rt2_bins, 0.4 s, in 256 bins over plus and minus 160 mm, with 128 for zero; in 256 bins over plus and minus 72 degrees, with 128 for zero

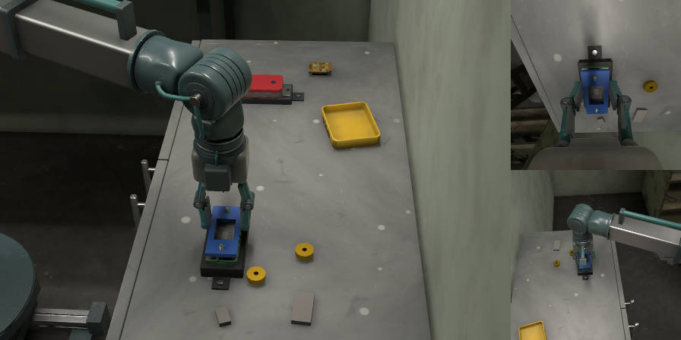R 696 -458 850, 0 0 -100, 99 -16 0, 43. Base. Camera 697 -1208 1566, 4 76 -64, 100 -8 -3

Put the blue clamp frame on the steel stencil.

0 128 128 126 128 128 128 164 128 128 128
